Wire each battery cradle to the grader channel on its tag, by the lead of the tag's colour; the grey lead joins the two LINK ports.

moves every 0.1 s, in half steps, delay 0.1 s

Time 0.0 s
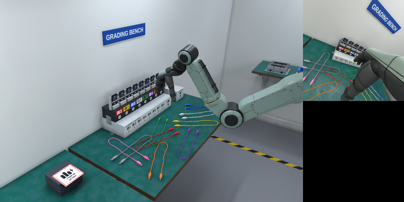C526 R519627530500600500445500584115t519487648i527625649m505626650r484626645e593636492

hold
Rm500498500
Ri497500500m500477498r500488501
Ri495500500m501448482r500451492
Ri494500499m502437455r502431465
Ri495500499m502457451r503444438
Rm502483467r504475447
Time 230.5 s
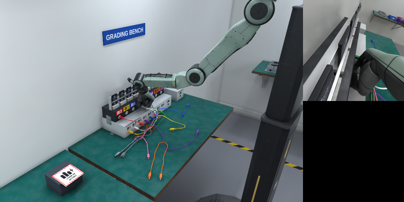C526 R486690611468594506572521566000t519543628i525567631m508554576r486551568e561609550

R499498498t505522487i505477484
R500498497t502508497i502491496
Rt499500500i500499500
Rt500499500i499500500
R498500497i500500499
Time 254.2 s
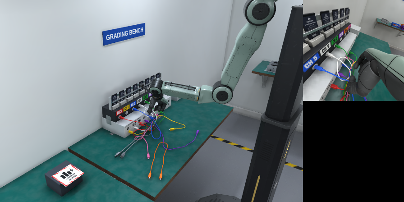C526 R508685585468594508560513579015t522532629i523580631m508552589r487548580e595626531

R613524468508492487500
R601530472506492488500
R585538477504494489500
R564544482504496492500
R545546487504496495500
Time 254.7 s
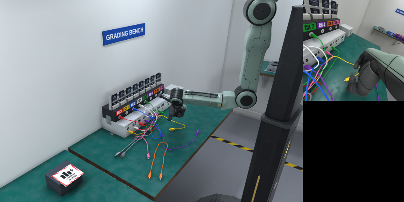C526 R538692576479597512554502584015t522532629i523580631m508552589r487548580e620628525

R527542492502498496500
R512534496500498497500
R503520498
hold
hold
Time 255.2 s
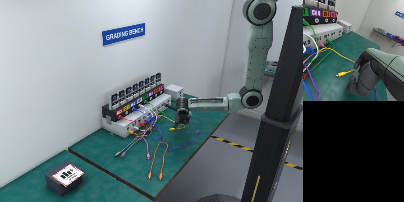C526 R545702574481597513552499585015t522532629i523580631m508552589r487548580e625627524

hold
R489510508501502502500
R478524517502502503500
R473534520505502506500
R473538520506504508500
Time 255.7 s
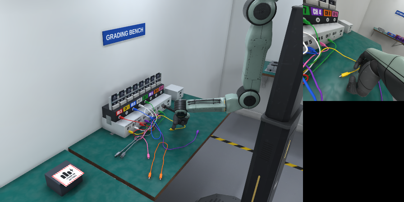C526 R541706577480597514553498585015t522532629i523580631m508552589r487548580e622628525

R481538514
R488534507
R495526504501500502500
R498518501t500502500i500498500
R502510499t500505500i501494500
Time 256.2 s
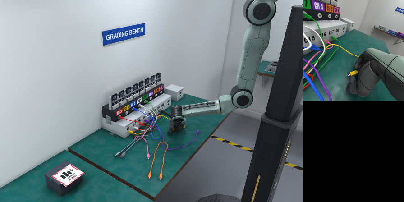C526 R537715580476596517555498584015t522532628i523580631m508552589r487548580e615628526

hold
Ri501495500
Ri501495500
Ri500495500
Rt500504501i500495500
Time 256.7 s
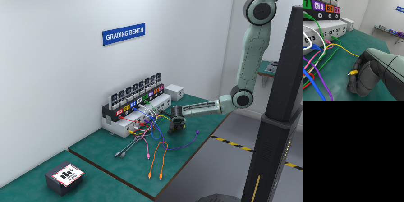C526 R537715579476596517554499584009t522535628i524573631m508552589r487548580e615628526

Rt500500501i500495500
Rt500502499i501497498
Rt500508497i501494496m500500497r500500497
Rt501513495i502490494m501500496r500500496
Rt501513496i502490495m501500496
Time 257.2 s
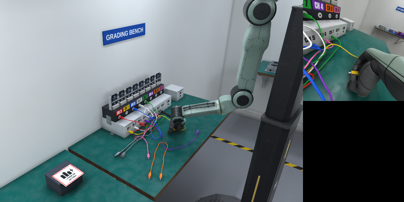C526 R537715579476596517554499584002t523538627i525567629m508552587r487548578e615628526

R504504502502506499500t500513496i502490495m500500496r500500497
R503504500502530499500i502489495m500500496r500500497
R502504499499556498500t501514495i502488494m500500496r500500497
R499504498499568498500t501514495m500500496r500501497
R497504500500566497500t501510496i500490495m500500498r500500498
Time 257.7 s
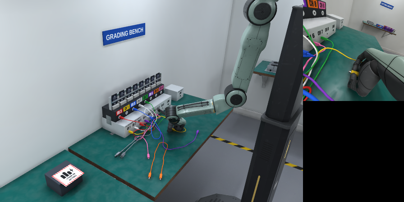C526 R537715579482595523576499565000t523541627i527566630m508552581r487549573e607628528

R498502501500540497500t500503499i499496498m500500501r500500501
R500502500499514498500t500499500i499500500m500500503
Rt501499500m500500502
Rt500498500i500501500
Rt500498500i500501499
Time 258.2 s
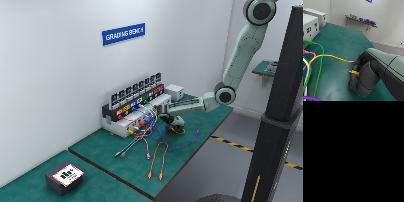C526 R537715580488596527590498544001t523539627i526567630m508552582r487549573e594626530

R500502500t500496500i500503499
Rt500495501i500505500
Rt500494501
Ri500501500
R500502500500496500500t500496501
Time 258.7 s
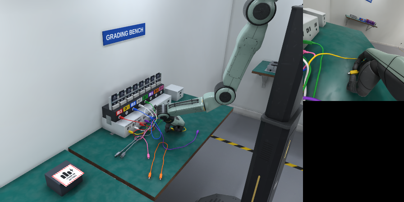C526 R538715580489596527590498544008t523535626i526572630m508552582r487549573e594626530

R498504501500470500500t499500503i498504501m500500508r500500507
R500504503500444500500t499502503i498504501
R504504502500432500500t499502502
R507506500502434499500t498501500i500495499m500501501r500500501
R507508500502460499500t499506497i502489496m500500497r500500496
